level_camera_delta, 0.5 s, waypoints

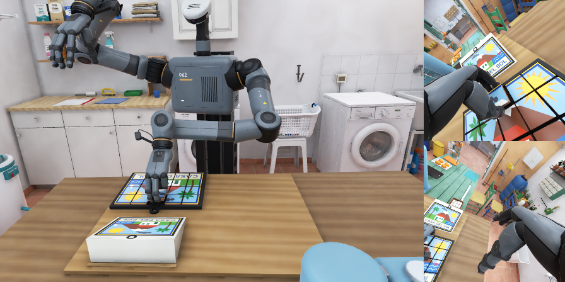R -380 44 838, 0 100 0, -30 0 -96, 96, tips 17 -13 122, 29 106 123, 6 107 125, -18 107 121. L -186 444 774, 0 100 6, 5 -6 100, 46, tips 16 -15 123, 26 -77 125, 6 -78 124, -14 -43 56. Base. Camera 497, -1 34 94, 100 3 0

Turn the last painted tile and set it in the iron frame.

Ri500500500m500500500r500500500 L498510501500499498485t501495500i500504500m500503500r500500500 B500500500
